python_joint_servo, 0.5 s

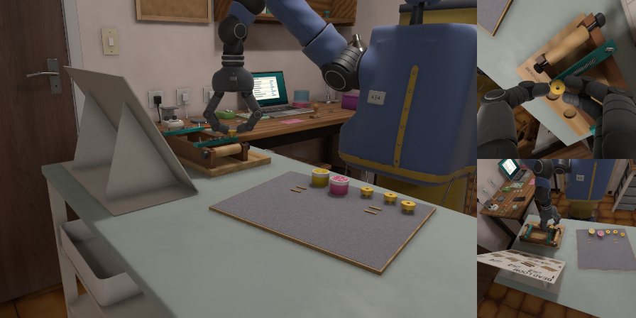R joints 145 30 -139 122 -54 31 -146, 639 -193 90, 0 0 -100, 74 -68 0, 21, tips 0 -22 158, 15 21 160, -15 21 161. Torso joints 453. Base. Camera 1281 591 319, -62 -73 -29, -76 64 0
arm.servo_j([2.539, 0.531, -2.417, 2.134, -0.944, 0.542, -2.546])
arm.gripper.move(0.021)
arm.move_thumb(0.000, -0.022, 0.158)
arm.move_index(0.015, 0.021, 0.160)
arm.move_middle(-0.015, 0.021, 0.161)
torso.move(0.453)
base.move(0.000, 0.000, 0.000)

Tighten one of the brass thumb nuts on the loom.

arm.servo_j([2.518, 0.549, -2.386, 2.130, -0.979, 0.538, -2.772])
arm.gripper.move(0.000)
arm.move_thumb(0.000, -0.015, 0.157)
arm.move_index(0.015, 0.015, 0.158)
arm.move_middle(-0.015, 0.014, 0.158)
